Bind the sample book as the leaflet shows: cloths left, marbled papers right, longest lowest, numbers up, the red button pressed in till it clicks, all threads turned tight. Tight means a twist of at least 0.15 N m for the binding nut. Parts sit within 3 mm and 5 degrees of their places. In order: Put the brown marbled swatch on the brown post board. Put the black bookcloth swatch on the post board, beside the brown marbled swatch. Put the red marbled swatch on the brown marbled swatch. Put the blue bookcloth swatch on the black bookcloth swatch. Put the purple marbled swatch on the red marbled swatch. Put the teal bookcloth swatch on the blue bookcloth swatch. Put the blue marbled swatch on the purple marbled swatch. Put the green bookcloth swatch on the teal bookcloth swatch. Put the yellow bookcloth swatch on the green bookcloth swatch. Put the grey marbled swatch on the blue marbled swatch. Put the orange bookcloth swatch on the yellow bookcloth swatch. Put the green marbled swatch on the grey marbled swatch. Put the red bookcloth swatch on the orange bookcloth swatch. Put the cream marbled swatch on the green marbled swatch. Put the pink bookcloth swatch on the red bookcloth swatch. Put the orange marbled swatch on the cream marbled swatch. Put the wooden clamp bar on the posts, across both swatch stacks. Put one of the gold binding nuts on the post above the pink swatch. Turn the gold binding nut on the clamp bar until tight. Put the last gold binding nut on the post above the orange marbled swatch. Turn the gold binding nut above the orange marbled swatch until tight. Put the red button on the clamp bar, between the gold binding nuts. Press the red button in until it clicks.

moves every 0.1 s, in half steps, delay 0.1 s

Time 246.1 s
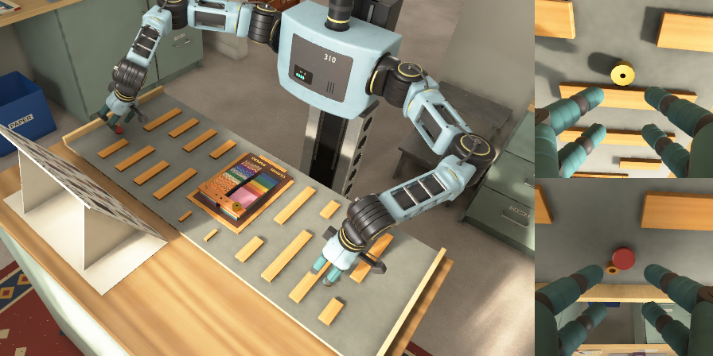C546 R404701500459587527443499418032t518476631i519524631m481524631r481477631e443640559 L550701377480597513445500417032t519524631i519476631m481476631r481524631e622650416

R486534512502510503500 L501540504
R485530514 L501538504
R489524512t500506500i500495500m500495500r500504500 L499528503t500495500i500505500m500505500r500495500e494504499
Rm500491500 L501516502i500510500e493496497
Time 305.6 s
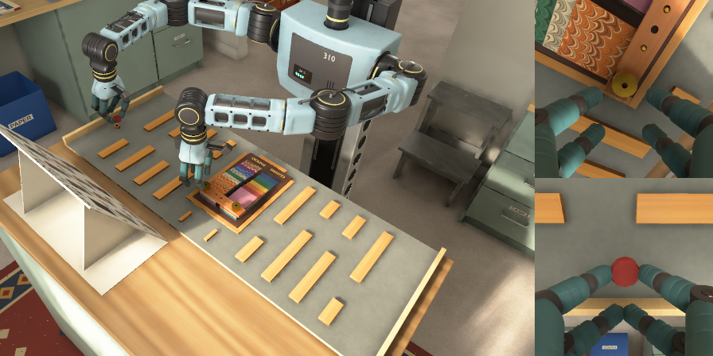C546 R401698502493600505439500421018t518484631i519519631m481506627r481493627e443641566 L471696438500600500493500400034t519525631i519475631m481475631r481525631e549642441

L516500480500352500500
L521498484500358500500
L518498491500400500500
L513498494500446500500
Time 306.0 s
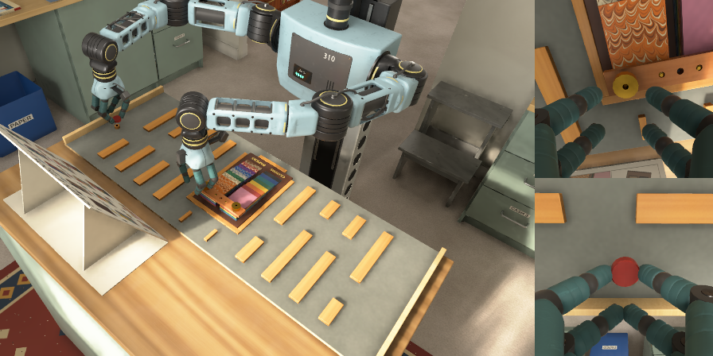C546 R401698502493600505439500421018t518484631i519519631m481506627r481493627e443641566 L473696434500600500571500429034t519525631i519475631m481475631r481525631e550642439

hold
hold
hold
L504500502500500500500
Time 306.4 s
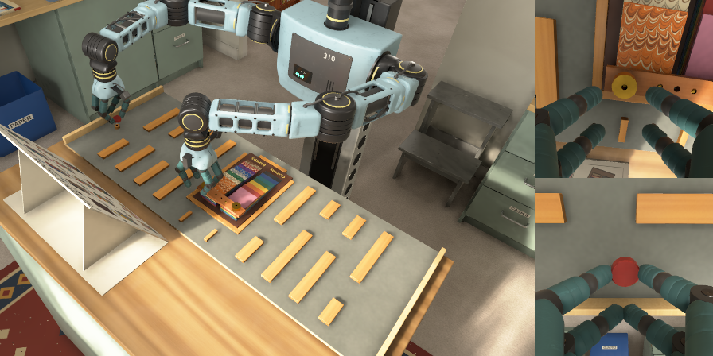C546 R401698502493600505439500421018t518484631i519519631m481506627r481493627e443641566 L474696434500600500585500448034t519525631i519475631m481475631r481525631e551642438

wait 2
L504510499
L504520499t500497500i500503500m500503500r500497500
L504526499i500505499m500505499r500495499
L504522502i500503500m500502500r500498500
